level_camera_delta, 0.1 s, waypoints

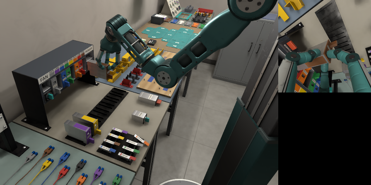R -119 478 876, -19 98 7, 13 10 -99, 20, tips 0 -20 152, 12 7 151, -18 10 152. Base. Camera 684, 4 58 82, 100 -7 0

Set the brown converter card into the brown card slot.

R486497509501500500486t500526485i473484479m532482477 B500500500
